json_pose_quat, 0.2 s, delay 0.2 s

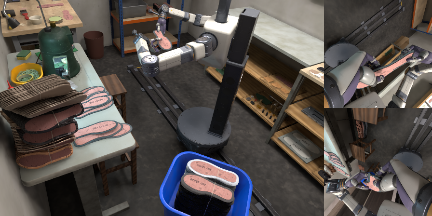R 505 -51 923, -42 91 2, 12 7 -99, 0, tips 16 36 124, 21 52 125, 5 51 124, -13 48 121, -28 49 109. L 436 51 909, -41 -91 9, -20 18 96, 22, tips 15 -27 124, 21 -62 126, 4 -67 125, -13 -65 122, -28 -65 109. Base. Camera -275 1541 1706, 31 -69 -65, -89 -45 6
{"right": {"position": [0.505, -0.051, 0.923], "rotation": [0.706, -0.673, -0.196, 0.103], "gripper": 0.000, "thumb": [0.016, 0.036, 0.124], "index": [0.021, 0.052, 0.125], "middle": [0.005, 0.051, 0.124], "ring": [-0.013, 0.048, 0.121], "little": [-0.028, 0.049, 0.109]}, "left": {"position": [0.436, 0.051, 0.909], "rotation": [0.735, 0.636, -0.227, -0.062], "gripper": 0.022, "thumb": [0.015, -0.027, 0.124], "index": [0.021, -0.062, 0.126], "middle": [0.004, -0.067, 0.125], "ring": [-0.013, -0.065, 0.122], "little": [-0.028, -0.065, 0.109]}, "base": [0.000, 0.000, 0.000]}

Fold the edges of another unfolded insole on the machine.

{"right": {"position": [0.505, -0.050, 0.923], "thumb": [0.017, 0.048, 0.120], "index": [0.020, 0.044, 0.122], "middle": [0.005, 0.049, 0.123], "ring": [-0.012, 0.045, 0.120]}, "left": {"position": [0.436, 0.050, 0.909], "gripper": 0.008, "thumb": [0.015, -0.034, 0.124], "index": [0.021, -0.051, 0.125], "middle": [0.004, -0.060, 0.125], "ring": [-0.013, -0.057, 0.122], "little": [-0.028, -0.058, 0.109]}}
